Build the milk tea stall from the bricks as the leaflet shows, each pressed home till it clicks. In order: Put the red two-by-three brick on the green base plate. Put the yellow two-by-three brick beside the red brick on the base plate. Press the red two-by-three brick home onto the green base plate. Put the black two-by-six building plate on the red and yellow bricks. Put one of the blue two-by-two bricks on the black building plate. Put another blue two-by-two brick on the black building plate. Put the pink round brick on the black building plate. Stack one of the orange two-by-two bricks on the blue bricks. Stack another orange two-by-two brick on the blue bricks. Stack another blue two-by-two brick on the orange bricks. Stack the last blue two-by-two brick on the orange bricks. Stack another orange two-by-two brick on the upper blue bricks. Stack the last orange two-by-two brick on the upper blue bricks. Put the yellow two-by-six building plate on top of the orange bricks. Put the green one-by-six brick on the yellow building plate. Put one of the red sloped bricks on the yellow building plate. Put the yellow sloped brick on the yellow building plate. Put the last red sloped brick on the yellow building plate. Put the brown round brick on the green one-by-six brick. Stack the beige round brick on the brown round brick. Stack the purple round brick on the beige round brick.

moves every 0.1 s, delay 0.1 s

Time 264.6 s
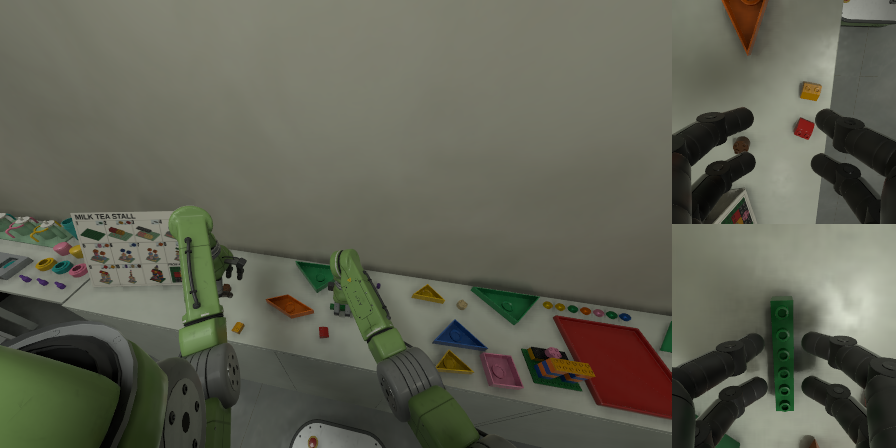C544 R509692345500600500486500401025t519479647i518520647m482521647r482479647e536624273 L422645339500600500481500402043t519529646i518471646m482471646r482529647e448608270

R501504498
hold
hold
hold
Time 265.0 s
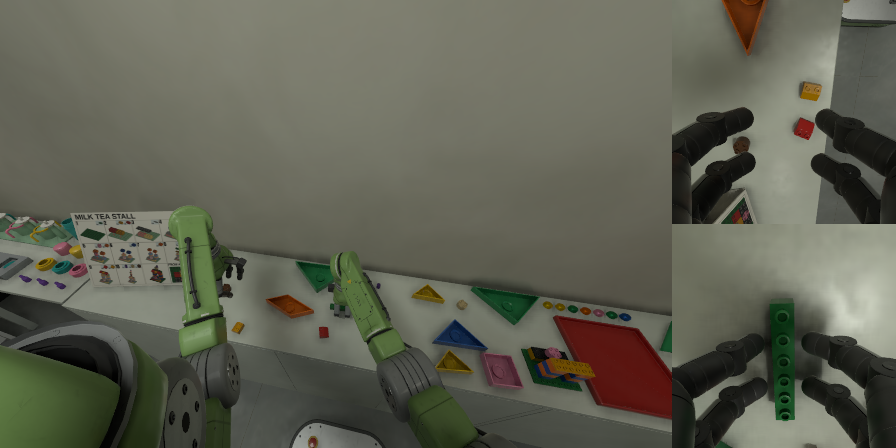C544 R509694345500600500486500401025t519479647i518520647m482521647r482479647e536624272 L422645339500600500481500402043t519529646i518471646m482471646r482529647e447608270

hold
hold
R500499499
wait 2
R501499499
hold
Rt500503500i500497500m500497500r500504500
Rt500505500i500495500m500495500r500506500
Ri500495500m500495500
Rt500505500i500495500m500495500r500506500
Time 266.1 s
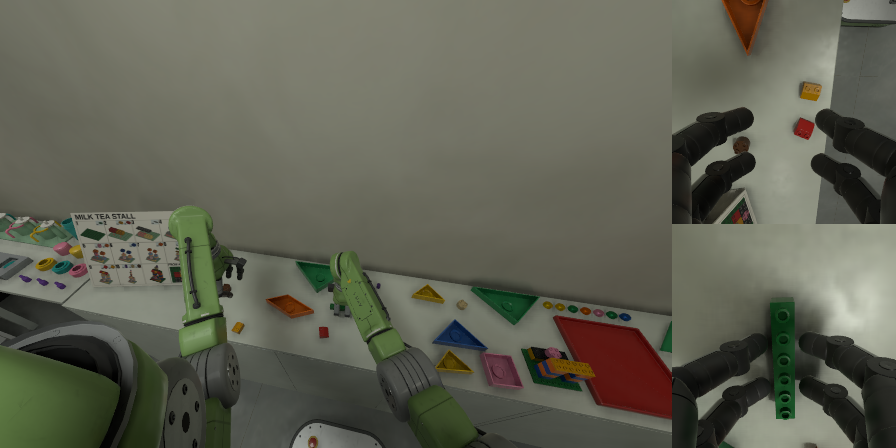C544 R509694345500600500486500401019t519482647i518518647m482518647r482483647e536624272 L422645339500600500481500402043t519529646i518471646m482471646r482529647e447608270

Rt500505500i500495500m500495500r500506500
Rt500505500i500495500m500495500r500506500
Rt500504498i500493497m500492497r500508497
R501497498t500514493i500478489m500477489r500523488
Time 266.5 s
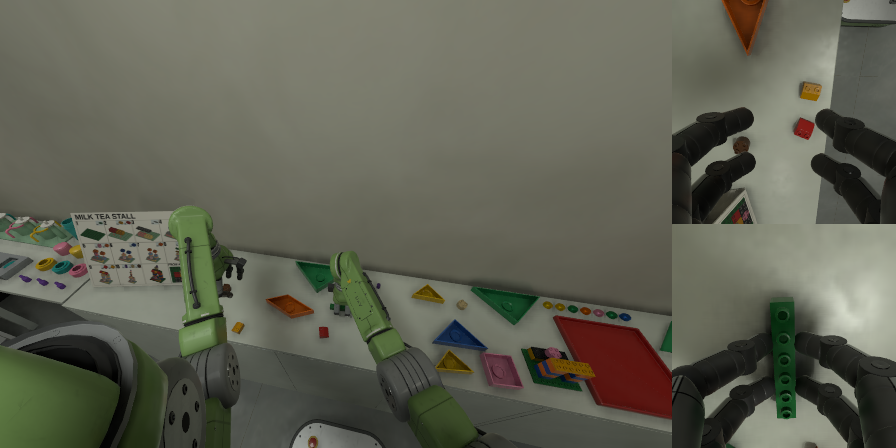C544 R509694345500600500486500401013t519486647i518515647m482515648r482486648e536624273 L422645339500600500481500402043t519529646i518471646m482471646r482529647e447608270

R501494498t500524487i500465479m500465479r500535478
R500488499t500526485i500463476m500462476r500538475
R500483500
R501478499
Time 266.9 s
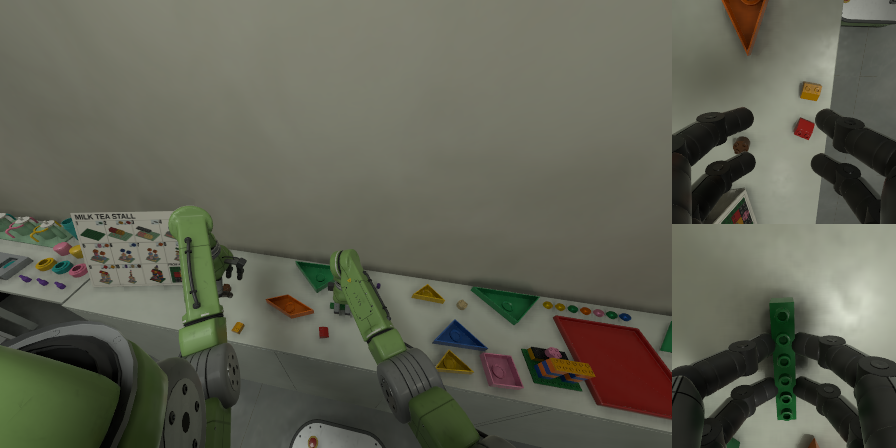C544 R509690345500600500486500401009t519488646i518513646m482513646r482488646e536624272 L422645339500600500481500402043t519529646i518471646m482471646r482529647e447608270

R501477499
R501480499
R501486499
R501492499
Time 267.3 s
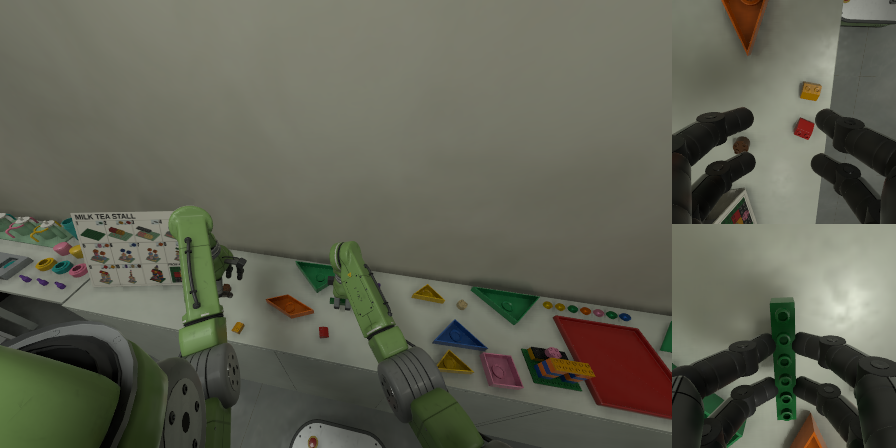C544 R509682345499600500486500401009t519488645i518513646m482513646r482488646e536622272 L422645339500600500481500402043t519529646i518471646m482471646r482529647e447608270

hold
hold
hold
R510497495
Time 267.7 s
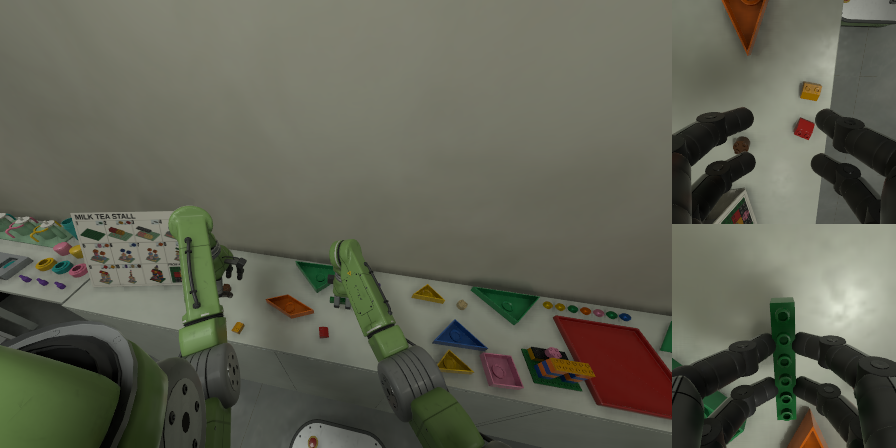C544 R509681345500600500486500401009t519488645i518513646m482513646r482488646e536621272 L422645339500600500481500402043t519529646i518471646m482471646r482529647e448608270

R521494491
R534491487
R544489484
R553489481500501499500
